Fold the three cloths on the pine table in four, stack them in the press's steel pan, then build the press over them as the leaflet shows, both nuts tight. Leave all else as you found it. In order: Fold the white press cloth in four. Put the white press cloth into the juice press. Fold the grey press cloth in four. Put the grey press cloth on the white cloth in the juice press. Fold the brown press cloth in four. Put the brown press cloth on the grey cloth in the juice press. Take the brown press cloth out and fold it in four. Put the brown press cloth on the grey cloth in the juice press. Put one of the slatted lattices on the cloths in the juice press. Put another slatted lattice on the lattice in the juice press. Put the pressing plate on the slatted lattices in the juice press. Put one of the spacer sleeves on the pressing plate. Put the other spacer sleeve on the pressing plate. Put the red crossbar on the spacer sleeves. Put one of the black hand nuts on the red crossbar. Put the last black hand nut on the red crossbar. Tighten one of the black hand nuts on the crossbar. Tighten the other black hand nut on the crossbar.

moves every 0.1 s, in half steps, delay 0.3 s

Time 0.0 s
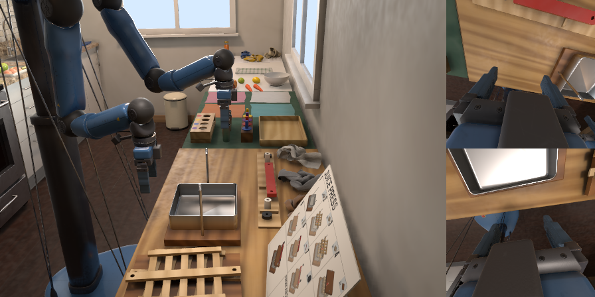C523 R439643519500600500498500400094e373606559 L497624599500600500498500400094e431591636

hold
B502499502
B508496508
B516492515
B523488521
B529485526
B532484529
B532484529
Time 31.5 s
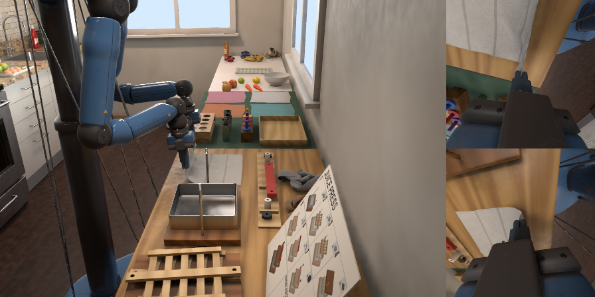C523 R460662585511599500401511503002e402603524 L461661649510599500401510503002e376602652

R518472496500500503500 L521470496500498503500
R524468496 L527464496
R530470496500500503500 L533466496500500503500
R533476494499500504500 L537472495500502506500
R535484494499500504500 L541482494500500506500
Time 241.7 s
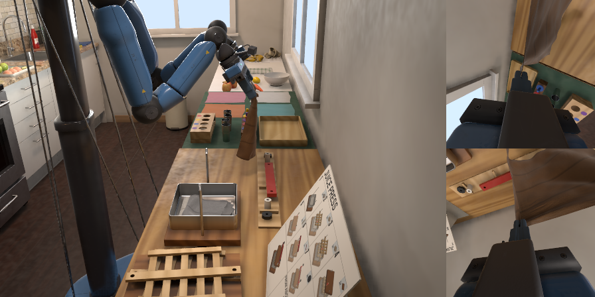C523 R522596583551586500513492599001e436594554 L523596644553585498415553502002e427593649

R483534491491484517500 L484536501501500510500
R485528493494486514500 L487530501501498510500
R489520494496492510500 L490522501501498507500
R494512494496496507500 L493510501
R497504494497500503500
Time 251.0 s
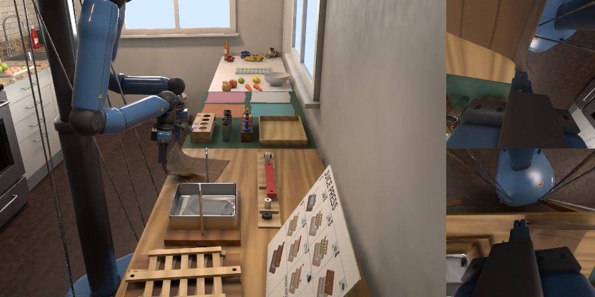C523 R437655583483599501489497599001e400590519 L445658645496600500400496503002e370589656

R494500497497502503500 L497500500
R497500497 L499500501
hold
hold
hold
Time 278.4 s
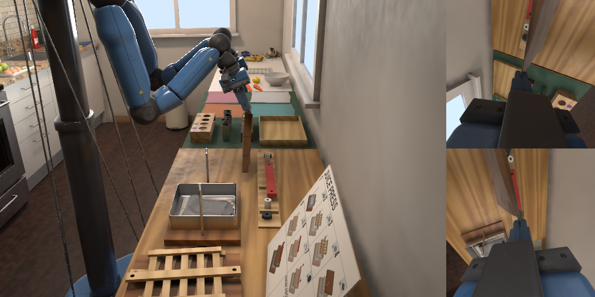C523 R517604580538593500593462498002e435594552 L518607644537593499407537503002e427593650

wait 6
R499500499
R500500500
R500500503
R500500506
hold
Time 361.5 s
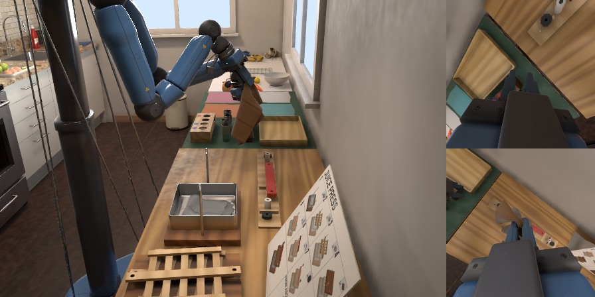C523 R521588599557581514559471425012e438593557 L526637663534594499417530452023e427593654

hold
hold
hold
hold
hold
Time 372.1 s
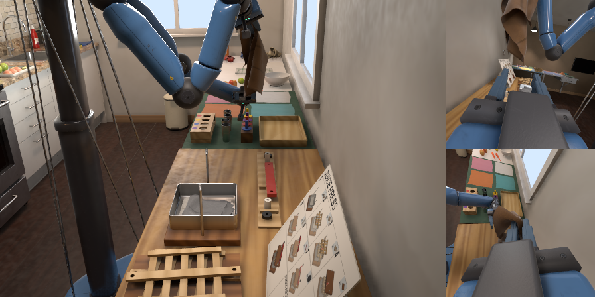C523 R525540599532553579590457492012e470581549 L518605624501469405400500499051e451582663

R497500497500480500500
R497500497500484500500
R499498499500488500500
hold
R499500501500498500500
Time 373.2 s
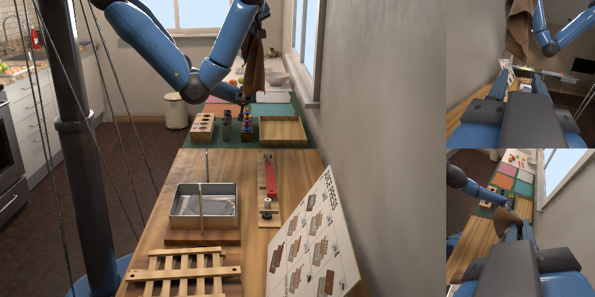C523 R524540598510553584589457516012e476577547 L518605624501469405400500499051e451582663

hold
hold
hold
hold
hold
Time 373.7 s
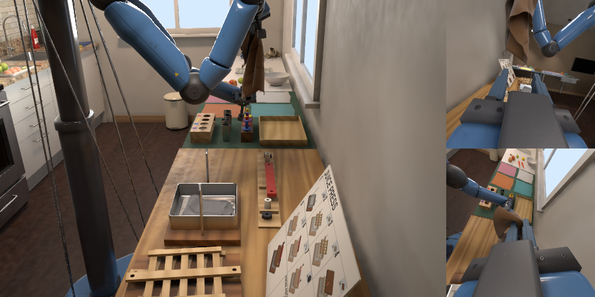C523 R524540598510553584589457516012e476577547 L518605624501469405400500499051e451582663

hold
hold
hold
hold
hold
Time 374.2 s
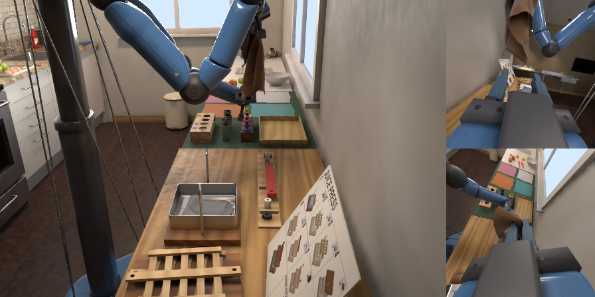C523 R524540598510553584589457516012e476577547 L518605624501469405400500499051e451582663

hold
hold
hold
hold
hold
L496500490499500499497
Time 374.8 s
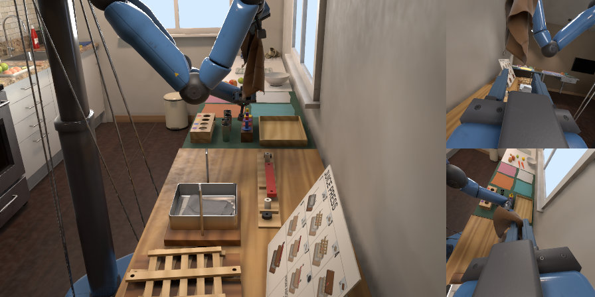C523 R524540598510553584589457516012e476577547 L518605624501469405400500499051e451582663

L493498479497500500500
L491498470496500501500
L489496466494500500500
L489496463494502500493
L489496463494502500490
L491496464492500500500
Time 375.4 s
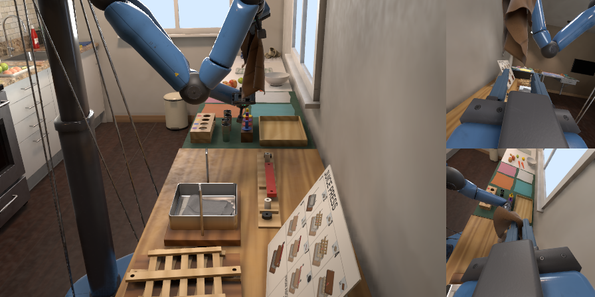C523 R524540598510553584589457516012e476577547 L516605618500466406400500499048e448584660

L495496466492500500500
L498494469
L499492470497500500500
L498492472497500500500
L496488473497500500500
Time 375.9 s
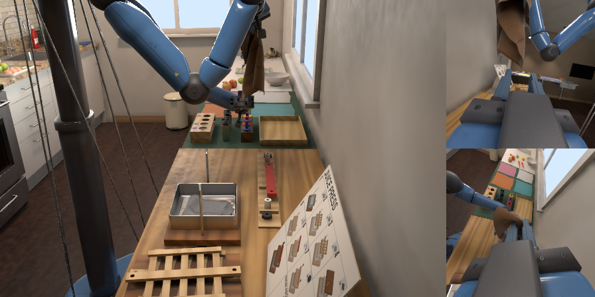C523 R524540598510553584589457516012e476577547 L514604609499461408400500500038e447585656

L498486474496500501500
L499484476
L500484480497500500500
L499486484497500500497
L500488489
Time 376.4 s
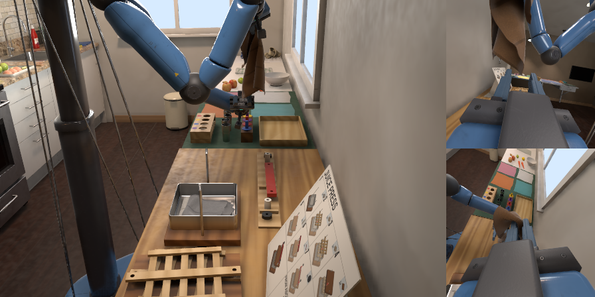C523 R524540598510553584589457516012e476577547 L514600600500458409400500501038e444586652

L500490492
L499494496499500499500
hold
hold
L500500500500500500489
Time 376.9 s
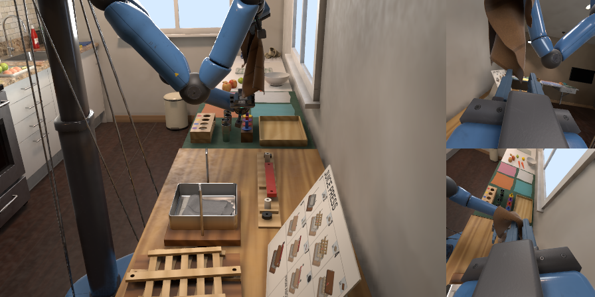C523 R524540598510553584589457516012e476577547 L514598597499456410400500501035e443587651

hold
hold
L500500500500500500490
hold
hold
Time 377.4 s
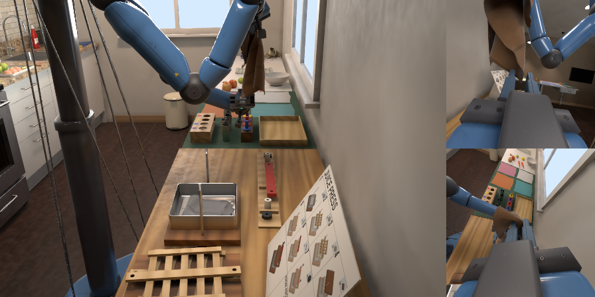C523 R524540598510553584589457516012e476577547 L514598597499456410400501501024e443587651

L500498500500500500486
hold
hold
hold
hold
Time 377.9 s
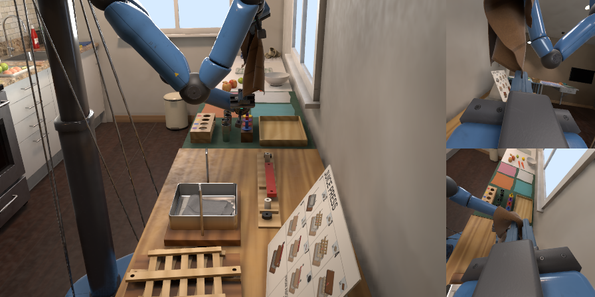C523 R524540598510553584589457516012e476577547 L514598597499456410400500501002e444587651

hold
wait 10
R499502490500504500500 L500500514506500500500
R498508477501510501500 L502498528511500500500
R498512469503516503500 L504496538516498502500
R496512465504518501500 L503494544520498500500
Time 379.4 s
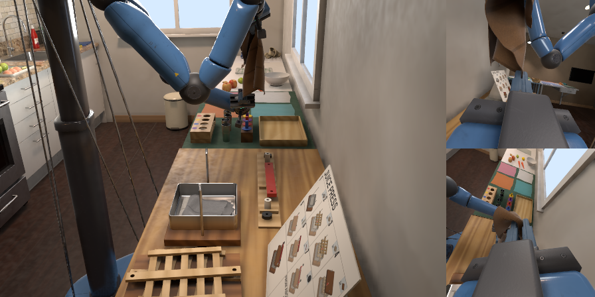C523 R524540598510553584589457516012e475577546 L514598598499456410400500501002e443587651

R498514460504520501500 L505490545521498499500
R498518460504520501500 L505486543521498499500
R498520460503516503500 L505484537524494496500
R499520462501510504500 L505480531526490492500
R498522463501508504500 L504474527524488491500
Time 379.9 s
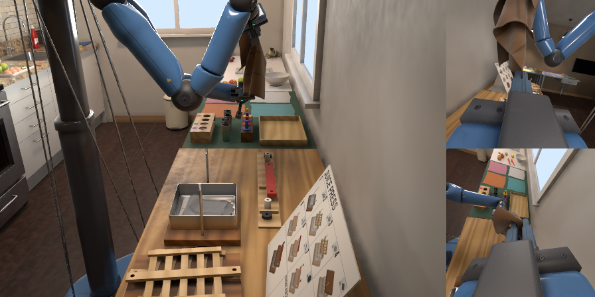C523 R524544589521551584591459502012e469581542 L515596608501471404400500499002e439589655

R498522463501506504500 L504468527524488491500
R498522466501506504500 L505464526524488491500
R498524469501506504500 L505462523524488491500
R499524473501508504500 L505460520524488491500
R500524477500508506500 L505460517523488489500
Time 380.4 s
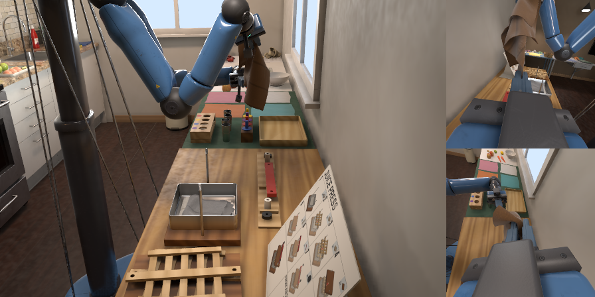C523 R524550578529550582592462491012e460586537 L517589618510497401401509490002e433591658

R499524484500506506500 L504462513523488489500
R500524492501506504500 L503466509524488491500
R500526497503504506500 L503468506526486489500
R499526499504502504500 L503468506524486488500
R499526499503502503500 L503468506521488488500
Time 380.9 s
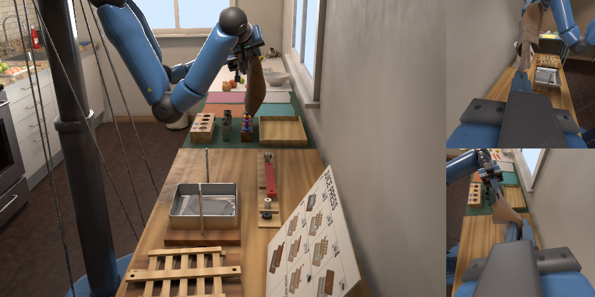C523 R523557572531550581593467484012e454589536 L518579622522519404404521482002e432591659

R500526500503502503500 L504468504523488489500
R501526501501502504500 L504468504524486488500
R499526501503500506500 L503470506524486488500
R499526501504500504500 L503470506523486489500
R500528503503502503500 L501468504523488489500
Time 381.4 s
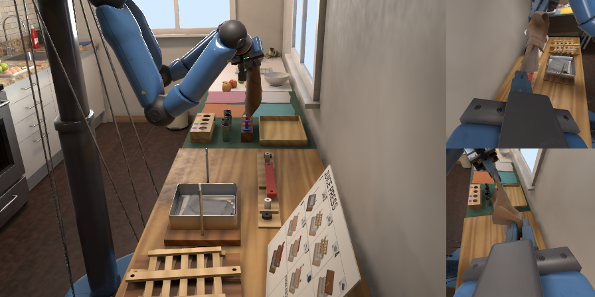C523 R523564572531549581594471481012e449591537 L519571624535535413409534477002e432591658

R500530503503502503500 L501468504524488488500
R499528504501502504500 L503470506524486488500
R499526504501502504500 L503474506521488490500
R500522503503500503500 L500478506517490492500
R501518501 L501482504513492493500
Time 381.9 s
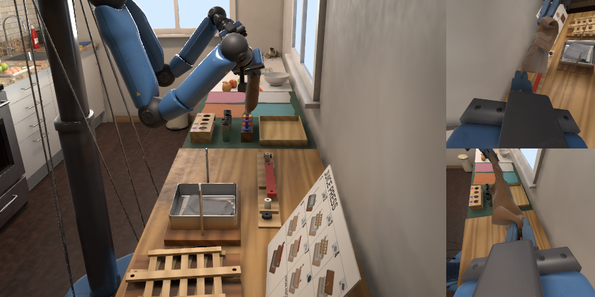C523 R524573572530547583595476479012e443593539 L520562625552550431418551476002e436590656

R500514500500502503500 L500486503509494494500
L500490503506496497500
R499502499
hold
hold
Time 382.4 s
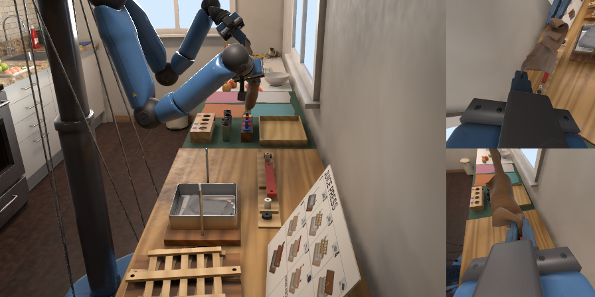C523 R524578574530546583595479478012e440593540 L520557626560556442423559477002e439589655

hold
hold
hold
hold
hold
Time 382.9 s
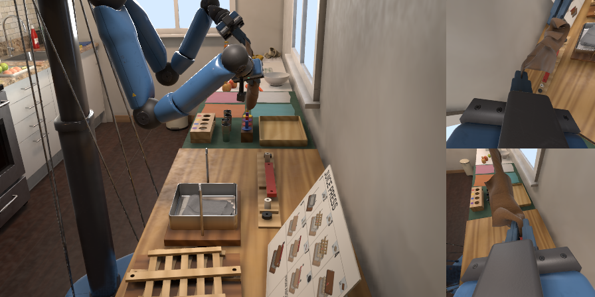C523 R524578574530546583595479478012e440593540 L520557626560556443423560477002e439589655

hold
hold
hold
hold
hold
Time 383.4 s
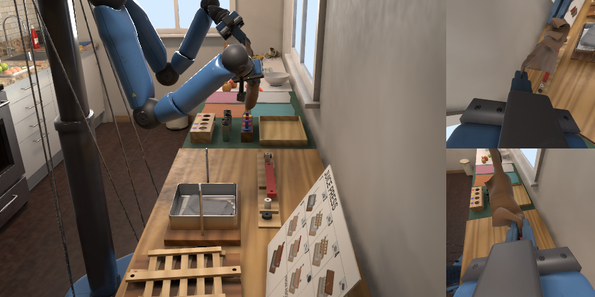C523 R523578574530546583595479478012e440593540 L520557626560556443423560477002e439589655

R500500497497500500505
hold
R500500497499500499510
R499502499
R500500500500500500517
R501500501
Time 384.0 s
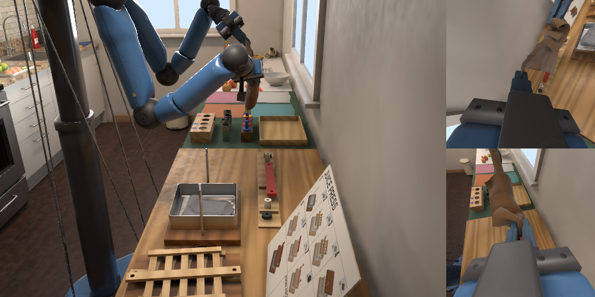C523 R524578574530547583595479478020e440593540 L520557626560556443423560477002e439589655

R500502500500500500514
R499502496
R498504480503500500500
R494506453
R492510446506500500500
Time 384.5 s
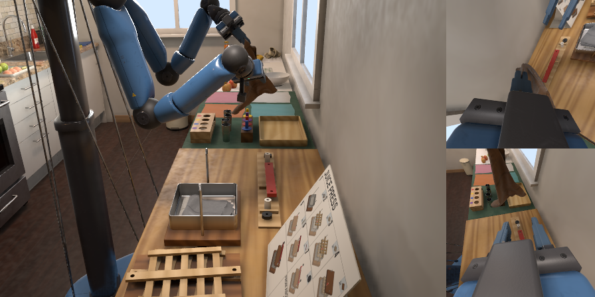C523 R524578574530547583595479478050e440594540 L520557626560556443423560477002e439589655

R492518463508500503500
R493536484508498503500
R493560501510498504500
R496576510510498504500
R496582513510496504500
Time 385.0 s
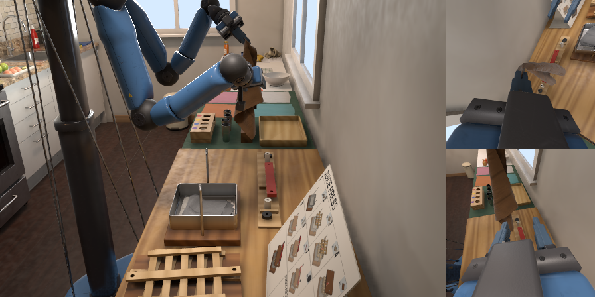C523 R522581564529543585595481477050e439594538 L520557626560556443423559477002e439589655

R494578514508496506500
R494570517508494509500
R494562523507492510500
R495556530507494510500
R495552535507494510500
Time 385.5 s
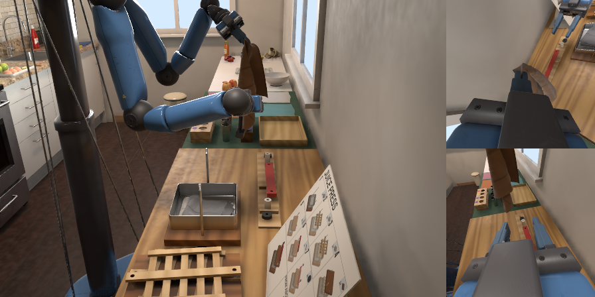C523 R521601566525536590597487479050e432595540 L520557626560556443423559477002e439589655

R495544535506494509500
R497534531506494506500
R497524525504496504500
R497516517
hold
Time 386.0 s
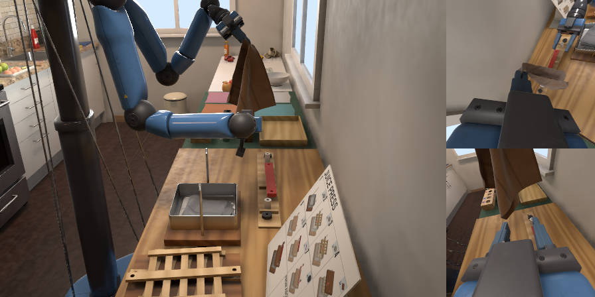C523 R519617575515530594599498485050e434595541 L520557626560556443423559477002e439589655

hold
R500498500
hold
hold
R500500500
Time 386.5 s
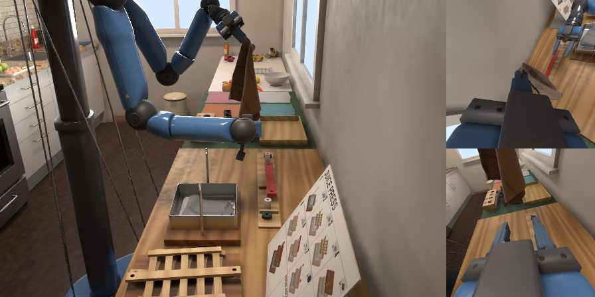C523 R519620578513529595599500486050e434595541 L520557626560556443423559477002e439589655

hold
hold
hold
hold
hold
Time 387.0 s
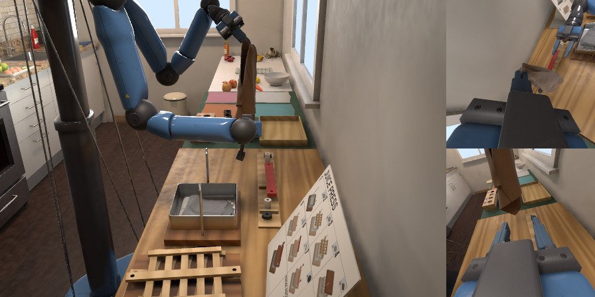C523 R519620579513529595599500486050e434595541 L520557626560556443423559477002e439589655

hold
hold
hold
hold
hold
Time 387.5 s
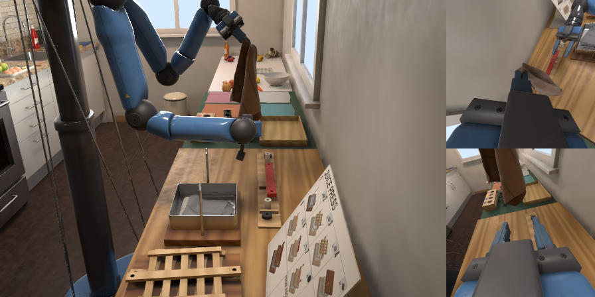C523 R519620579513529595599500486050e434595541 L520557626560556443423559477002e439589655

hold
hold
hold
hold
hold
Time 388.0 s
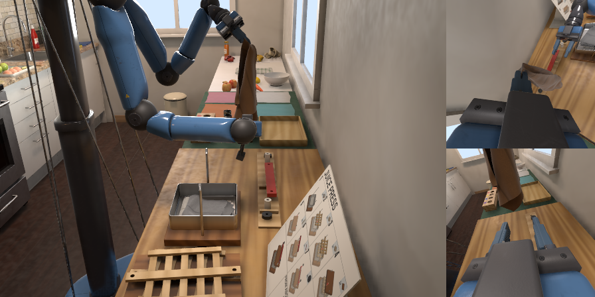C523 R519620579513529595599500486050e434595541 L520557626560556443423559477002e439589655

hold
hold
hold
hold
hold
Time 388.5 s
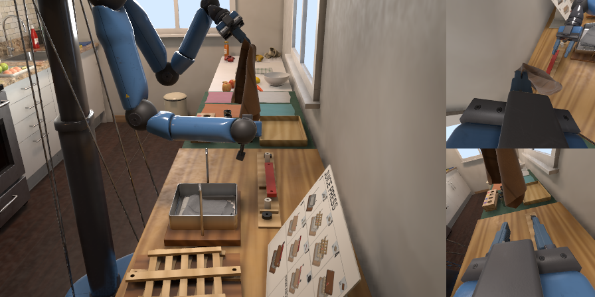C523 R519620579513529595599500486050e434595541 L520557626560556443423559477002e439589655

hold
hold
hold
hold
hold
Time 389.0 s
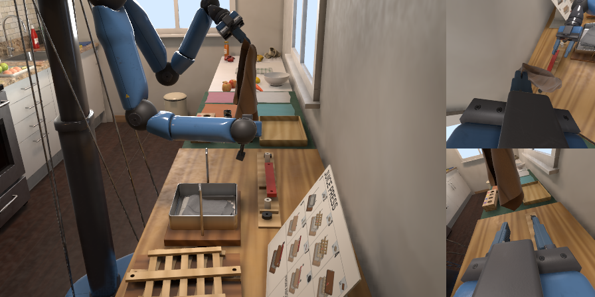C523 R519620579513529595599500486050e434595541 L520557626560556443423559477002e439589655

hold
hold
hold
hold
hold
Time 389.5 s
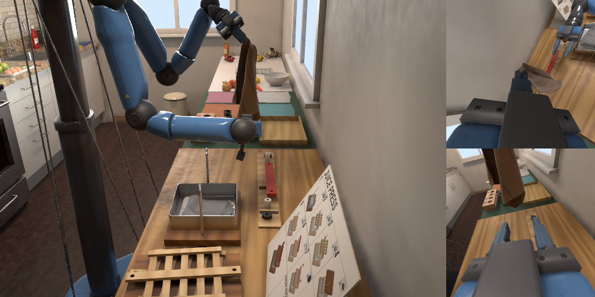C523 R519620579513529595599500486050e434595541 L520557626560556443423559477002e439589655

hold
hold
hold
hold
hold
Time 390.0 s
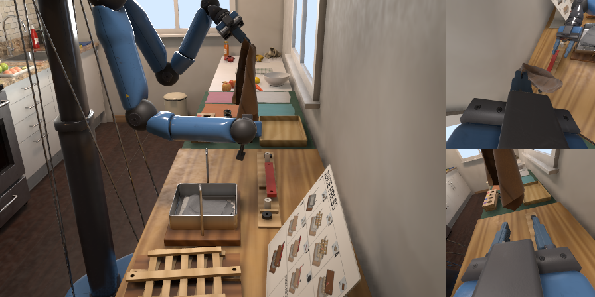C523 R519620579513529595599500486050e434595541 L520557626560556443423559477002e439589655

hold
hold
hold
hold
hold
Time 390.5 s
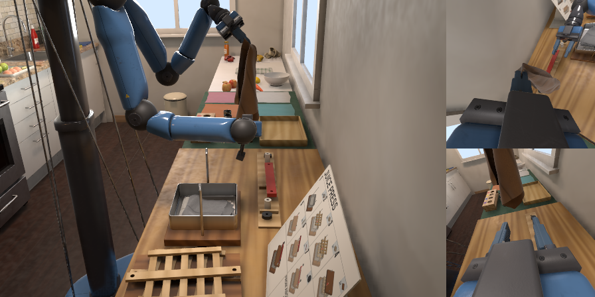C523 R519620579513529595599500486050e434595541 L520557626560556443423559477002e439589655

hold
hold
hold
hold
hold
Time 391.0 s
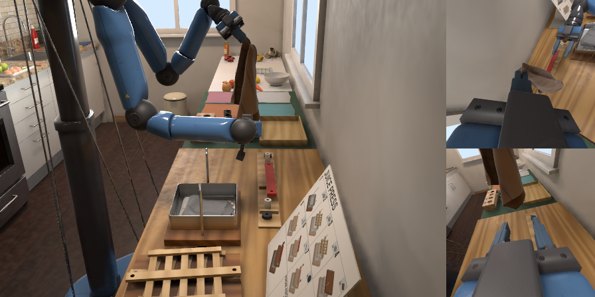C523 R519620579513529595599500486050e434595541 L520557626560556443423559477002e439589655

hold
hold
hold
hold
hold
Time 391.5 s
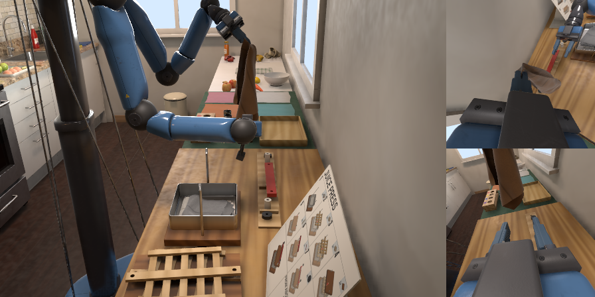C523 R519620579513529595599500486050e434595541 L520557626560556443423559477002e439589655

hold
hold
hold
hold
hold
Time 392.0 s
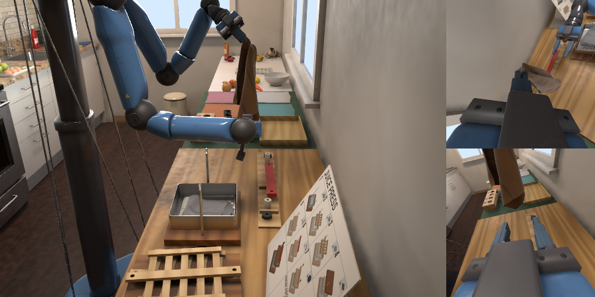C523 R519620579513529595599500486050e434595541 L520557626560556443423559477002e439589655

hold
hold
hold
hold
hold
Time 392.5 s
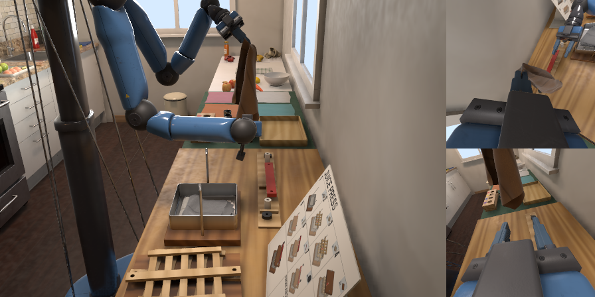C523 R519620579513529595599500486050e434595541 L520557626560556443423559477002e439589655

hold
hold
hold
hold
hold
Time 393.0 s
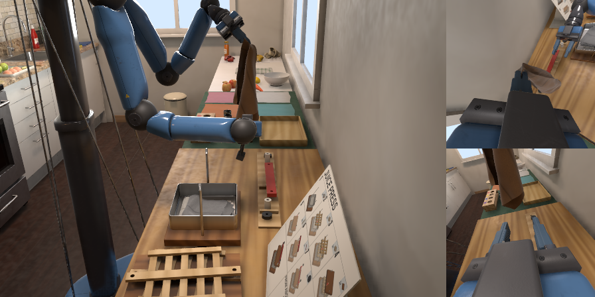C523 R519620579513529595599500486050e434595541 L520557626560556443423559477002e439589655

R499498501501498501500
R496498510
R493496521500500500497
R488494531500500500497
R484494538500498500500
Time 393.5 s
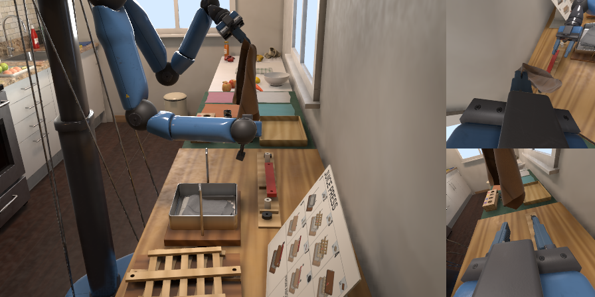C523 R519620579512529595599500487050e434595541 L520557626560556443423559477002e439589655

R482492542
R481492544500498500500
R482492545500498500500
R482492545500498500500
R482494539500498500497
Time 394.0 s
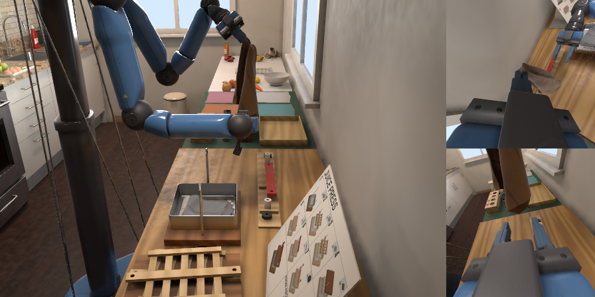C523 R516619588511529595599500488047e430595543 L520557626560556443423559477002e439589655

R485492534
R488494528
R491496520
R496498510
hold
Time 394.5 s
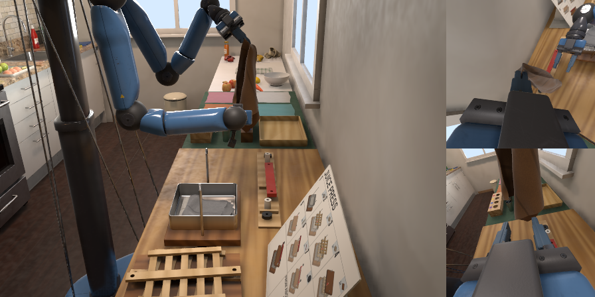C523 R511617599510530595599500490045e425596544 L520557626560556443423559477002e439589655

hold
R500500500500498500500
hold
hold
hold
